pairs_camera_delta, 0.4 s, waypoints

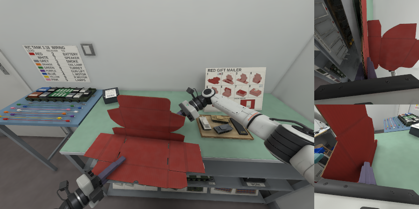R 35 106 563, -82 56 13, -8 -32 94, 0. L -158 257 511, 57 -35 74, -1 -91 -42, 6. Base. Head 2 38. Camera 532, 0 -79 -61

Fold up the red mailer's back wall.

R: position x=+2 y=+19 z=+9 rotation rx=+2.6 ry=+2.0 rz=-2.6 | L: position x=-2 y=+9 z=+14 rotation rx=-0.5 ry=-2.4 rz=+0.6 grip=-6 | base forward=+0 left=+0 turn_left=+0.0
